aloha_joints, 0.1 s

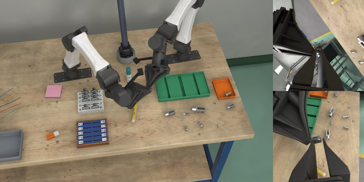R joints 27 23 85 52 42 106, 383 36 188, -13 77 -63, 95 28 14, 19. L joints 44 -17 126 15 110 61, 350 46 177, 79 -30 -53, -13 76 -63, 9. Camera 1292 -172 1394, -60 10 -79, 20 98 -2
[0.774, -0.301, 2.203, 0.267, 1.914, 1.066, 0.12, 0.466, 0.400, 1.482, 0.909, 0.731, 1.843, 0.26]

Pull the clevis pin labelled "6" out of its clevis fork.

[0.774, -0.301, 2.202, 0.266, 1.914, 1.066, 0.00, 0.466, 0.400, 1.482, 0.912, 0.725, 1.843, 0.26]
